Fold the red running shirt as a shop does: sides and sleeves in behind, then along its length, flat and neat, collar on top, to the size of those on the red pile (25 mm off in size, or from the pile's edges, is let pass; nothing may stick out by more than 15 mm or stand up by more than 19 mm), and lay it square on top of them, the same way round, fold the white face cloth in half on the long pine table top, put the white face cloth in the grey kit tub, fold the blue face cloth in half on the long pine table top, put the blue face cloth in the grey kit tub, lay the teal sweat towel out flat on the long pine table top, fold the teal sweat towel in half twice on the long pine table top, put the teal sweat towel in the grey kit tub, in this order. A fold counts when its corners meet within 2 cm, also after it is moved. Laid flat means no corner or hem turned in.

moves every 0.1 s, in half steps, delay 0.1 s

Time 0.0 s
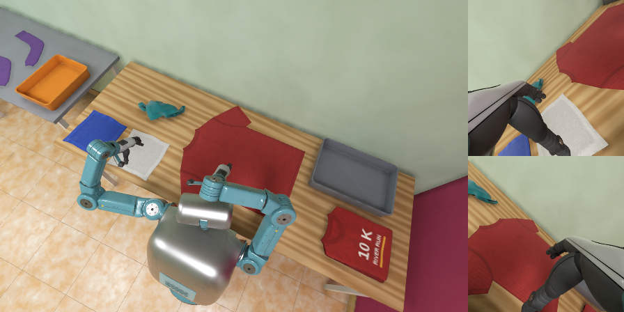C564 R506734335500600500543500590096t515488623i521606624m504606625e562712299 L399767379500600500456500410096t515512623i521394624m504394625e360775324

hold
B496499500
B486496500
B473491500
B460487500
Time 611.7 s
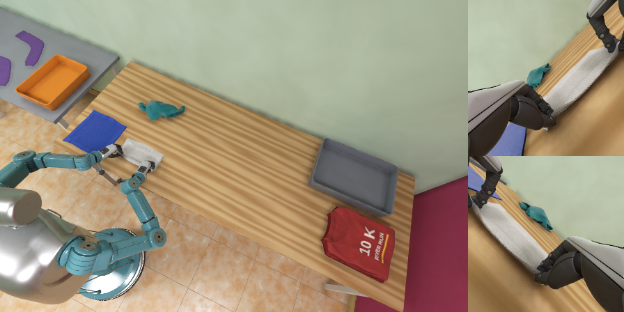C564 R406820381511594532530466589000t516536625i521551626m502550625e430802282 L359820403518594528449534421001t515462626i520446626m503446626e264788371

R503504501500500500500 L499502503
R503500501 L499500503502498499500
R503494501502500499500 L499494503
R503486501 L499486503503500498500e500490507
R503478501503500498500 L500476504503500498500
R502472503506500499500e509490506 L502472503503500498500
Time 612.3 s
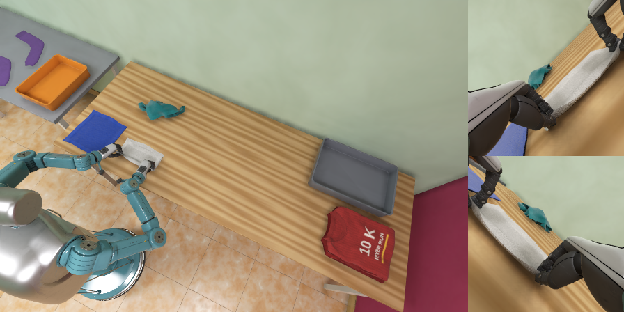C564 R407818381511594533530465589000t516536625i521551626m502549625e430802282 L359818403519594530449535421001t515462626i520446626m503446626e264788372

R503470505506500499500 L502470503505500497500
R501470506506500499500 L503468505505500497500
R502468508 L502466508505500497500
R502466508503500498500 L503466510505500497500
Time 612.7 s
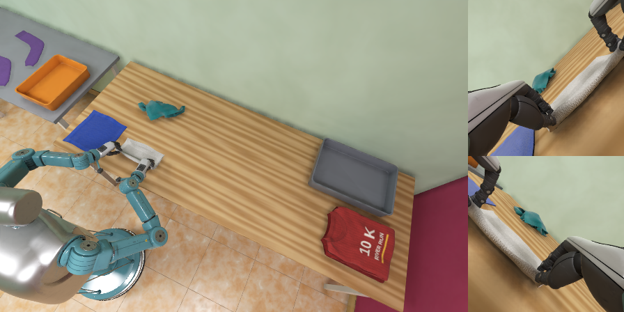C564 R407812382512592537529461587000t516536625i521551626m502549625e431800284 L360812404521592533450539422001t515462626i520446626m503446626e264786373

R505464509505500497500 L503466510505500497500
R506462513506500499500 L507464512503500498500
R508462516506500499500 L509462515503500498500
R510462520 L510462520505500497500
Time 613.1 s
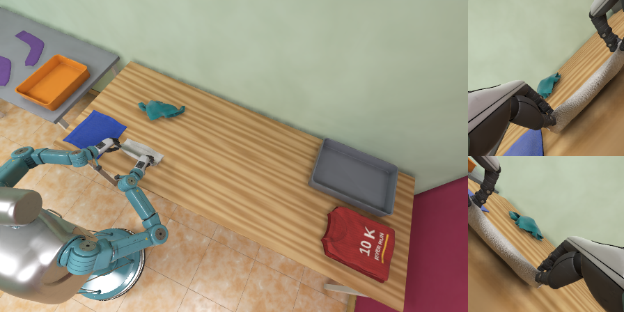C564 R408805384513591540529458586000t516536625i521551626m502549625e432798287 L361805406523591535451542424001t515462626i520446626m503446626e265783374

R512460523503500498500 L510460524505500497500e509476511
R513460525506500499500 L511460526503500498500
R511466522t503532486 L511466522503500498500
R509474518503500498500 L508474516503500498500
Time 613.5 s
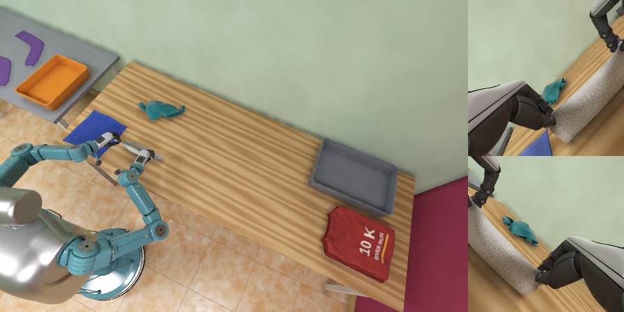C564 R410796389514589543528455585000t516536625i521551626m502549625e432795291 L363796411524589538452545425001t515462626i520446626m503446626e267779377

R507482512 L506482513
R504490507 L504490507
hold
L500498500
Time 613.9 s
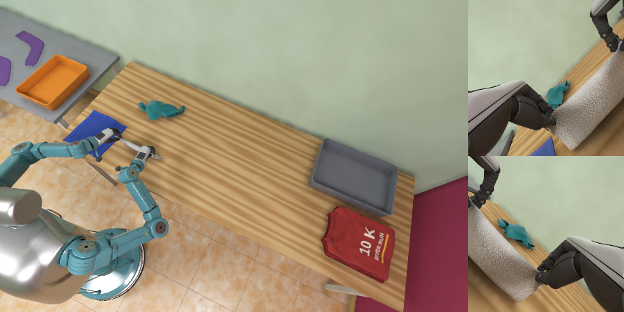C564 R412792392515589544528454584000t516536625i521551626m502549625e432793294 L364792414525588539452547426001t515462626i520446626m503446626e268777377

hold
hold
R500500500
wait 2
R500496500 L501498502
R501494502 L502494503502500499500
R501488506503500501500 L501488506
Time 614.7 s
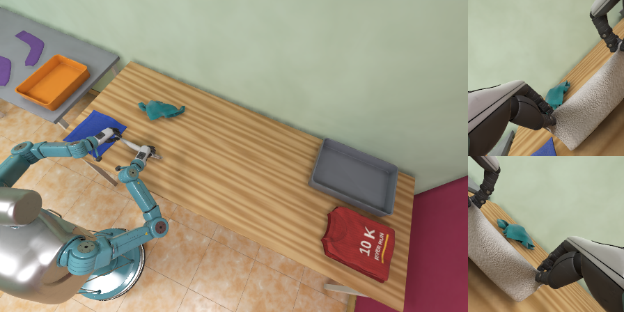C564 R412792392515588544528453584000t516536625i521551626m502549625e432793294 L364791414525588540452547426001t515462626i520446626m503446626e268777377

R502484508 L502484508502500499500
R503476512503500498500 L503476512503500498500
R503472517505500497500 L504472514503498498500
R504468521e504482519 L504468521505498497500
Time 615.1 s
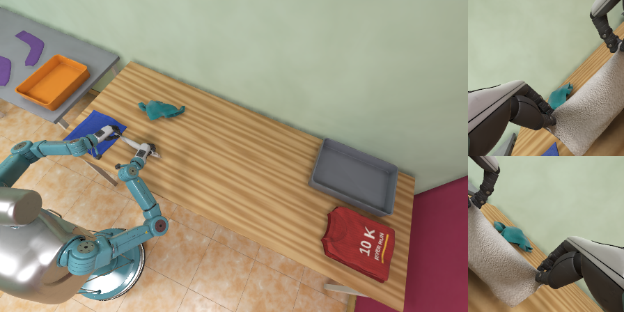C564 R412788394515588545528452583000t516536625i521551626m502549625e432792296 L365788416526587541452548427001t515462626i520446626m503446626e269776378

R507466526506498499500 L505466527505500497500
R509466530506498499500 L507466531505500497500
R508468533506498499500 L508468533504498495500
R509468534506500499500 L508468533505498497500e509478506
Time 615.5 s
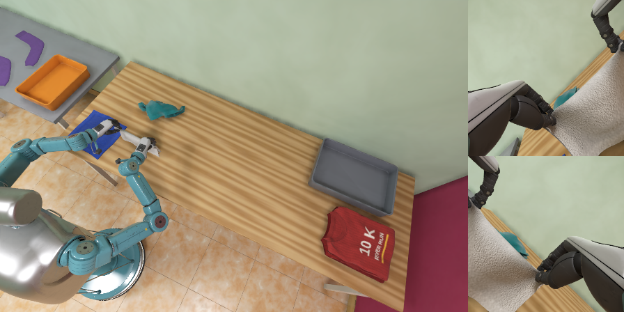C564 R414780400516585549526448581000t516537625i521551626m502549625e432788300 L366780422527585544454552428001t515462625i520446626m503446626e271773379

R508470537506500499500 L507470535505500497500
R508472537505500497500 L508472537507500496500
R508474540505498497500 L508476540507498496500
R511476545508498498500 L510476543505498497500
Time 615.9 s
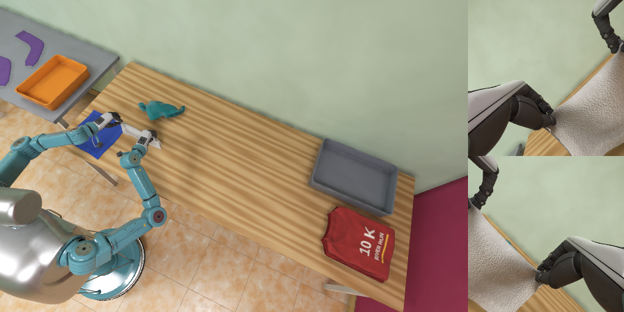C564 R416775407517584552526445580000t516537625i521551626m502549625e430784305 L368775429529583547456555429001t515462625i520446627m503446626e273769380

R512478547508498498500 L510476548505498497500
R512478551506498499500 L512478551505500497500
R513480556506498499500 L512480554507500496500
R515480559506500499500 L514480557507498496500
